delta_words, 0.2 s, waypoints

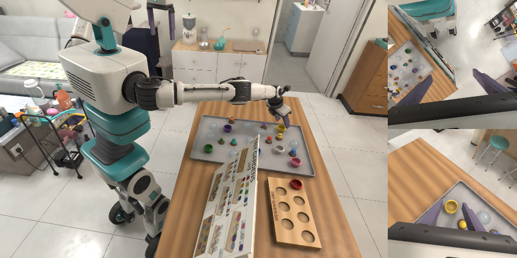R 481 712 933, 47 85 22, 43 0 -90, 61. L -159 313 1140, 0 100 0, -77 0 64, 128. Base. Camera 781, 0 63 78, 100 0 0

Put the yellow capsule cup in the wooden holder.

R right 2 down 24 away 2 L left 1 B500500500
